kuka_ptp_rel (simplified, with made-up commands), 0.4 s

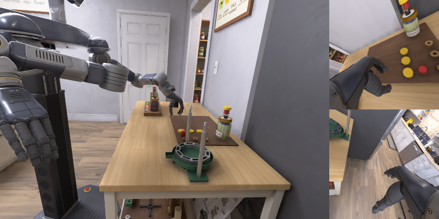R joints -11 78 84 131 -47 -107 -92, 321 -398 209, 0 0 -100, 96 -30 0, 96, tips 15 -12 123, 21 106 124, 4 106 125, -13 107 122, -28 104 102. L joints 50 64 -85 94 29 -90 80, 546 280 115, 0 -2 -100, -76 -65 1, 42, tips 15 -18 125, 24 -76 125, 6 -75 125, -10 -40 66, -21 -39 60. Torso joints 593. Base. Camera 661 -646 406, -19 94 -28, 98 21 5

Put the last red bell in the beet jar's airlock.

R: PTP_REL {A1 0.02, A2 -0.03, A3 0.10, A4 0.04, A5 0.09, A6 0.00, A7 -0.07}
L: PTP_REL {A1 -13.04, A2 -0.53, A3 -1.02, A4 -11.78, A5 -1.13, A6 8.99, A7 -2.86}
L: GRIP(42.0)
